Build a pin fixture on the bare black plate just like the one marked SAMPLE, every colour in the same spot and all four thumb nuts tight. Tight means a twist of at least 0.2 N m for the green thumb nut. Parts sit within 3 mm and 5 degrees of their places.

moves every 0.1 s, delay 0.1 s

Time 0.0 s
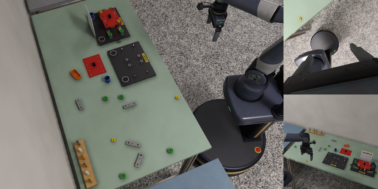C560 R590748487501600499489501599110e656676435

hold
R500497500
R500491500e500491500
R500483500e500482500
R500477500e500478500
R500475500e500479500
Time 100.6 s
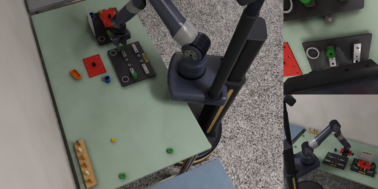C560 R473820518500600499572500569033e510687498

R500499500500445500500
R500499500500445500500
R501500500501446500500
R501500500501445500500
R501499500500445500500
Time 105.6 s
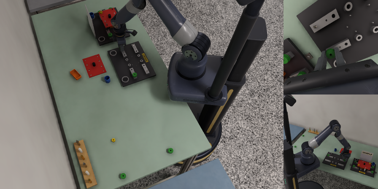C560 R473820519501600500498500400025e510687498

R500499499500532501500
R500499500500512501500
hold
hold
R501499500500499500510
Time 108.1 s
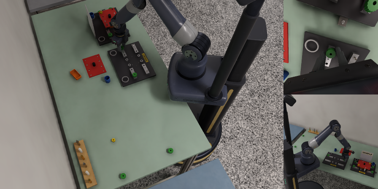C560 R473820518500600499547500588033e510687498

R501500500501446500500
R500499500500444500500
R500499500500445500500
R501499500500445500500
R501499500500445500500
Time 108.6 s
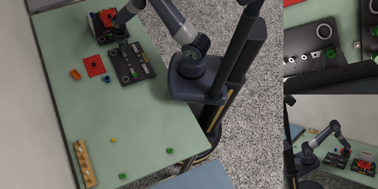C560 R473820518500600500447501585033e510687498

R501499500500446500500
R501500500500445500500
R501500500500445500500
R500500500501446500500
R500499499501446500500
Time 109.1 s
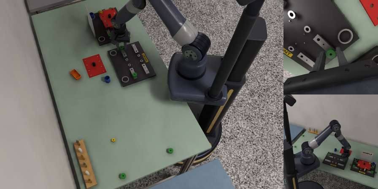C560 R473820519501600499400501498033e510687498

R501499499500445500500
R501499500500449500500
R501500500500468500500
hold
hold
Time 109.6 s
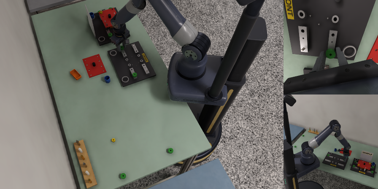C560 R473820518501600500432500426033e510687498

R501499500500500500487
hold
hold
hold
R500499500500504501500
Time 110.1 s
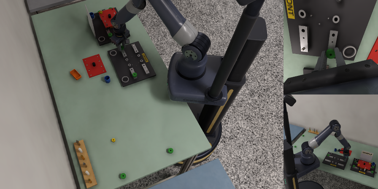C560 R473820518501600500433501426025e510687498

R500499500500523501500
R500499500500544500500
R501499500500554500500
R501499500500555500500
R501499500500555500500
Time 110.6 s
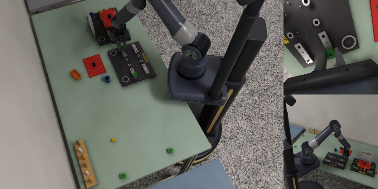C560 R473820518501600500400501493025e510687498

R501499500500556500500
R501499500500555500500
R501499500500555500500
R501499500500555501500
R501499500500554501500
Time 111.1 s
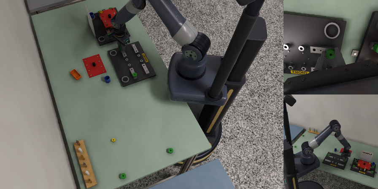C560 R473820518501600500436501577025e510687498

R501499500500554500500
R501499500500555500500
R501499499500555500500
R501500499500555500500
R501499499500554501500
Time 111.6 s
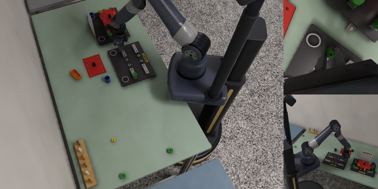C560 R473820519501600500534500594025e510687498

R501499499500554501500
R501499499499555500500
R501499499499555500500
R501500499500555501500
R501500499500554501500
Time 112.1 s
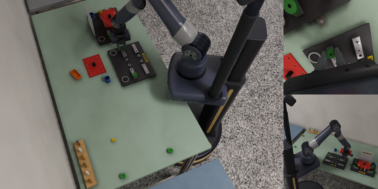C560 R473820519501600500598499519025e510687498

R501499499499556500500
R501499499499555500500
R501499499500555500500
R501499499500556500500
R500499499500555500500
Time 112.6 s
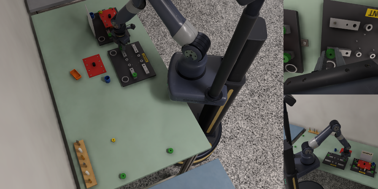C560 R473820519501600500565499424025e510687498

R500500499500554500500
R500499499500555501500
R500499499500551501500
R500499499500532500500
R500499500500512500500
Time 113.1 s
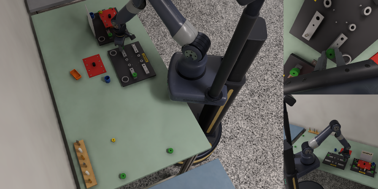C560 R473820518500600500474500403025e510687498

hold
hold
R500499500500499500510
R500499499500499500508
R501500499
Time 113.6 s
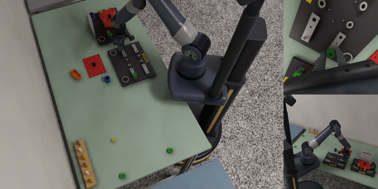C560 R473820518501600500470500405034e510687498

hold
R501500500500496500500
R501499500500477500500
R501499500500456500500
R501499500500447500500
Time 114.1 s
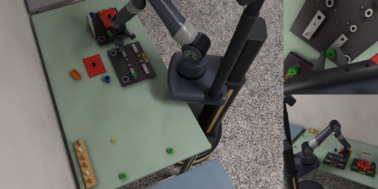C560 R473820518501600500504500400033e510687498

R501500500500445500500
R501500500500445500500
R501499500500445500500
R500499500500445500500
R500499500500444500500
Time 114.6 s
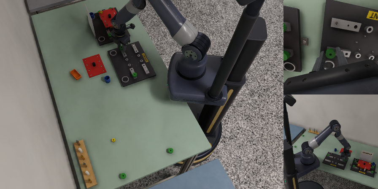C560 R473820518501600500582499443033e510687498

R501500500500445500500
R501500500500445500500
R501499500500444500500
R500499500500445500500
R501499500500445500500
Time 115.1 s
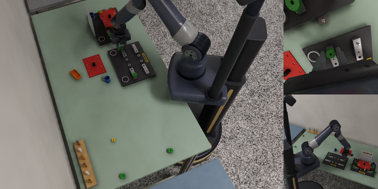C560 R473820519501600500585500553033e510687498

R501500499500445500500
R501500499500445500500
R500499500500445500500
R500499500500446500500
R501499500500445500500
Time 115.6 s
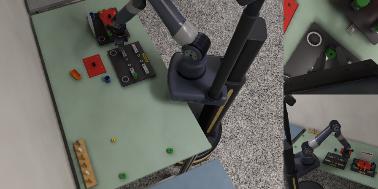C560 R473820518500600499508500600033e510687498

R501500500500445500500
R501500500500445500500
R501499500501445500500
R501499500501445500500
R501499500500446500500
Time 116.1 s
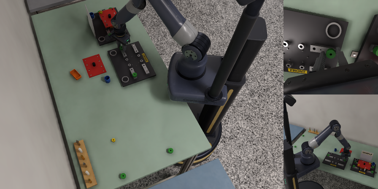C560 R473820518501600500417501557033e510687498

R500500500500446500500
R500500500500445500500
R501499499500445500500
R501499500500445500500
R501499500500449500500
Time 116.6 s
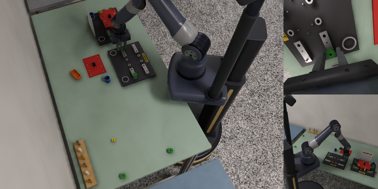C560 R473820518501600499410500457033e510687498

R501500500500468500500
hold
hold
R501499500500500500487
hold
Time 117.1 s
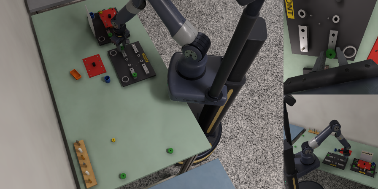C560 R473820518501600500433500426032e510688498

hold
hold
R500499500500504501500
R500499500500524501500
R500499500500544500500
R501499500500553500500
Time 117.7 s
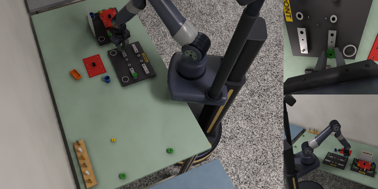C560 R473820518500600500416500445025e510687498

R501499500500554500500
R501499500500555500500
R501499500500555500500
R501499500500555500500
R501500500500555500500
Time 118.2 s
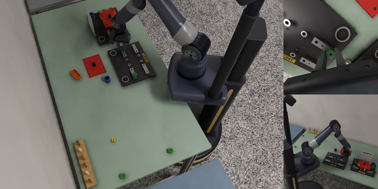C560 R473820518501600500410501544025e510687498

R501499500500554500500
R501499500500555500500
R501499500500555500500
R501499500500556500500
R501499500500555501500
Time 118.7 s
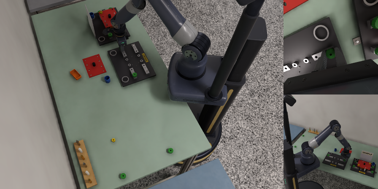C560 R473820519501600500482500598025e510688498

R501500499500555501500
R501499499500555500500
R501499499500555500500
R501499499500555500500
R501499499499555500500
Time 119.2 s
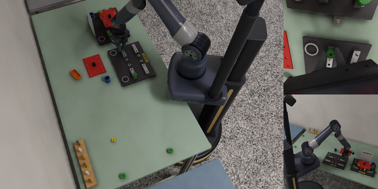C560 R473820519501600500576500565025e510687498

R501500499499555500500
R501500499500555500500
R501500499500555501500
R501499499500555501500
R501499499500556500500
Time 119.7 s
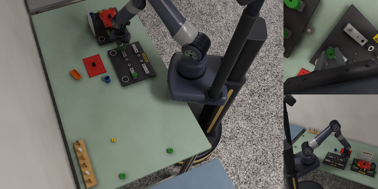C560 R473820519500600500594499467025e510688498

R501499499500555500500
R501499500500555500500
R501499500500555500500
R501499500500555500500
R501499499500552500500
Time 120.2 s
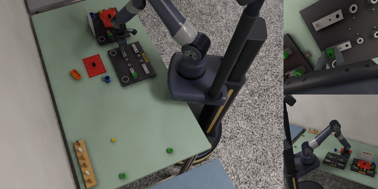C560 R473820519501600500519500402025e510688498

R501499499500531501500
R501499499500511501500
R501499499500502500500
hold
hold
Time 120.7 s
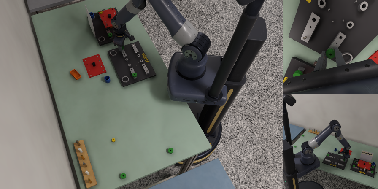C560 R473820519500600500469500405025e510687498

R501499499500499500510
R501499499500499500508
hold
hold
R500500501500496500500
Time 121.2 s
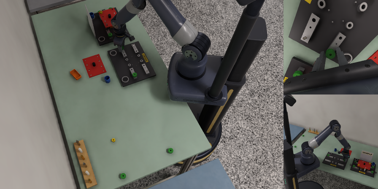C560 R473820518500600500470500405033e510687498

R500500501500478500500
R501499500500458500500
R501499499500450500500
R501500500500448500500
R501500500500447500500
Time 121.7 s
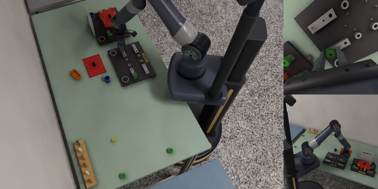C560 R473820518501600500531500405033e510688498

R501499500500447500500
R501499500500447500500
R500499500500447500500
R500500500500447500500
R501500499500448500500
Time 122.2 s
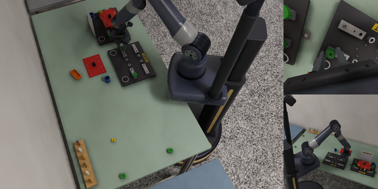C560 R473820519500600500594499466033e510688498

R501499500500448500500
R501499500500448500500
R501499500500448500500
R501500500500452500500
R501500500500470500500
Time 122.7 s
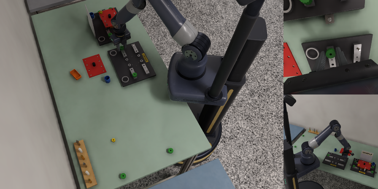C560 R473820518500600499579500561033e510688498

R500499500500489500500
hold
R501499500500500500482
hold
hold
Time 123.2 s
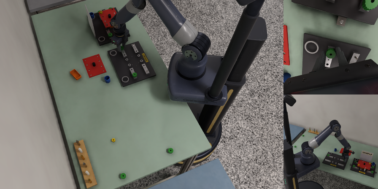C560 R473820519501600499560500580032e510688498

R501500500
R501500500500504500500
R501500500500523500500
R501500500500542500500
R501500500500550500500
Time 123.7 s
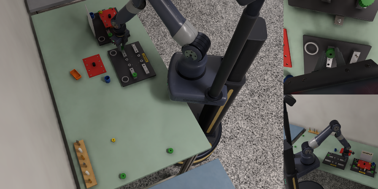C560 R473820519501600499571500570025e510688498

R501500500500552500500
R501500500500552500500
R501500500500553500500
R501500500500552500500
R501500500500553500500
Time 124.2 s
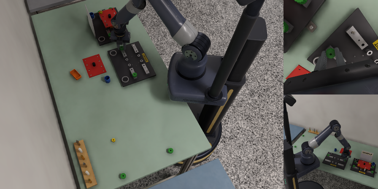C560 R473820519500600500595499470025e510688498

R501500500500553500500
R501500500500553500500
R501500500500553500500
R501500500500552500500
R501500499500553500500
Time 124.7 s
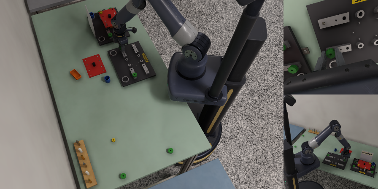C560 R473820519501600500536499407026e510688498

R500500499500550500500
R500500500500531500500
R501500500500512500500
hold
hold
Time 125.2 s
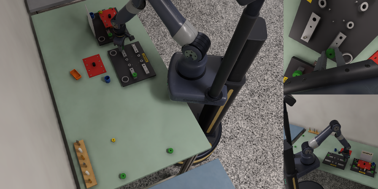C560 R473820519501600500470500405025e510688498

R501499500500500500510
R501499500500500500509
hold
hold
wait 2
R501486497500499500500
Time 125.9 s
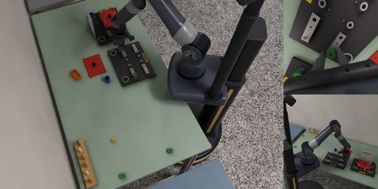C560 R473820519501600500470500405034e510688498

R503473492500496500500
R507474476500488501500
R511485460500479500500
R513493452500475500500
R513499450500473500500
